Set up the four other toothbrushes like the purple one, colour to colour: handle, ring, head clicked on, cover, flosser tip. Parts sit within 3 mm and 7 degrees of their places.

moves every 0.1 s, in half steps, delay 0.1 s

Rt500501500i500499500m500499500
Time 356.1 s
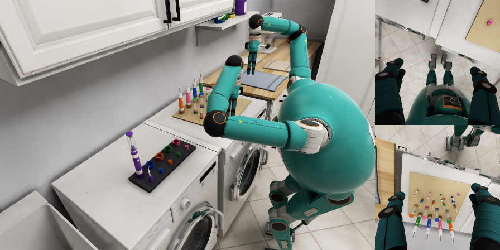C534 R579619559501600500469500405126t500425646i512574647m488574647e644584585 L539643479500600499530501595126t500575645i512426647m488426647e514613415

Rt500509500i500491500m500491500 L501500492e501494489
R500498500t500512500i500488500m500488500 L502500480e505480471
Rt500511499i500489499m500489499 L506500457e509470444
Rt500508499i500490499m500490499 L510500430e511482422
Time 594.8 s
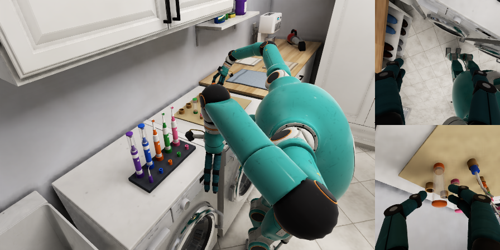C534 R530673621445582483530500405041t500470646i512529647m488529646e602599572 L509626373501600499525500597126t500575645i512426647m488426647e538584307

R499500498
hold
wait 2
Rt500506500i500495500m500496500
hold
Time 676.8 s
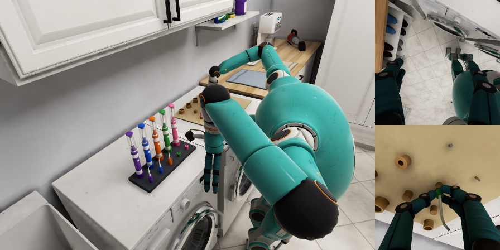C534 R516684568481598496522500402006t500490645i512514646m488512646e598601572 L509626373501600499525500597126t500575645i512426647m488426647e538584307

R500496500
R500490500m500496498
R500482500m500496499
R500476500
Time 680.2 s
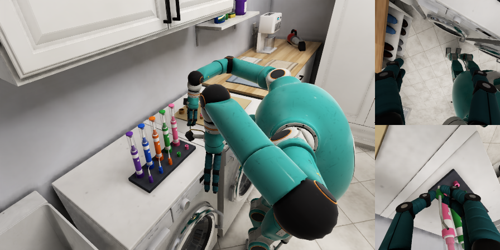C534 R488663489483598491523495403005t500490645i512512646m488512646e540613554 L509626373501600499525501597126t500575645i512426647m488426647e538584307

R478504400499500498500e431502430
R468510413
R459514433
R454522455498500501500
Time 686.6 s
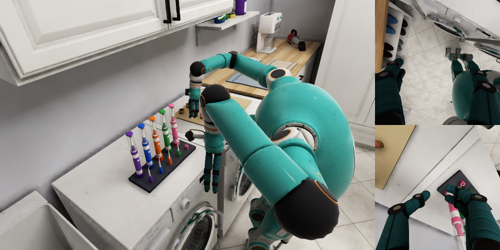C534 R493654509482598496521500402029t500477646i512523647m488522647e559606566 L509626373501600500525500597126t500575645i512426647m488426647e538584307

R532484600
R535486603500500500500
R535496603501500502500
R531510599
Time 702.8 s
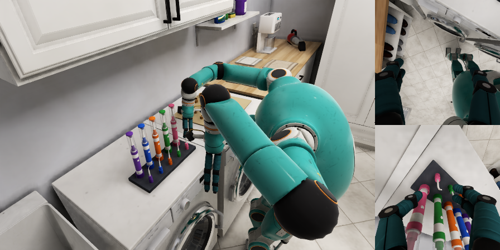C534 R483660476485599496518499402059t500461645i512538647m488537646e530613543 L509626373501600499525500597126t500575645i512426647m488426647e538584307

R568450486499488506500e517464517
R587458484499484508500
R597468483499484508500
R595468484499484508500
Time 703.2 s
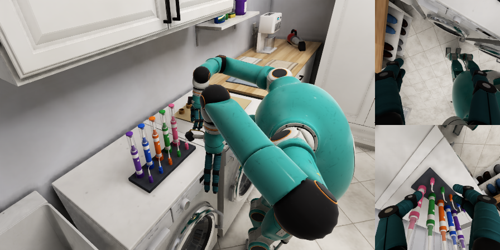C534 R500648472480598494528500404060t500461645i512538647m488538646e535604548 L509626373501600499525500597126t500575645i512426647m488426647e538584307

R575476488498490504500
R554482490
R533488494
R517492496
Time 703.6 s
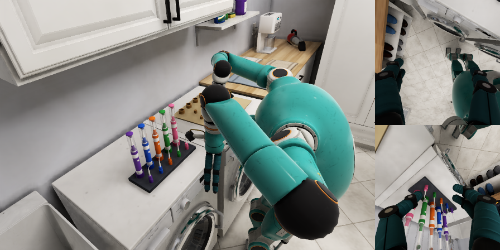C534 R515643470476597492533500406060t500461645i512538647m488538646e536601549 L509626373501600499525500597126t500575645i512426647m488426647e538584307

R509496498
hold
hold
hold
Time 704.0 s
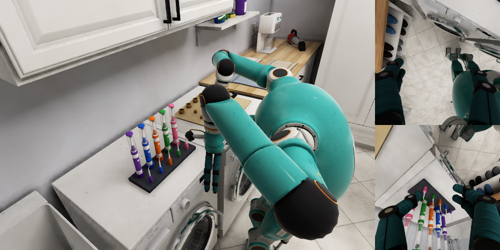C534 R517642470477597492533500406060t500461645i512538647m488538646e536600549 L509626373501600499525500597126t500575645i512426647m488426647e538584307

hold
hold
hold
hold
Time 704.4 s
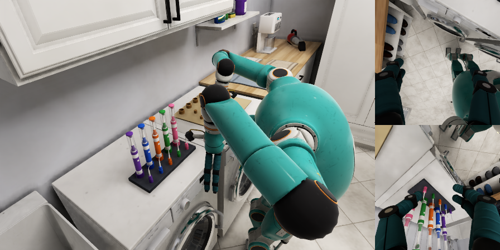C534 R517642470477597492533500406060t500461645i512538647m488538646e536600549 L509626373501600499525500597126t500575645i512426647m488426647e538584307

hold
hold
hold
hold
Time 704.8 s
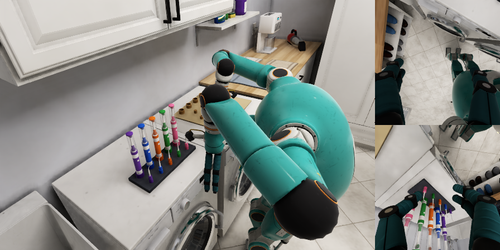C534 R517642470477597492533500406060t500461645i512538647m488538646e536600549 L509626373501600499525500597126t500575645i512426647m488426647e538584307

done
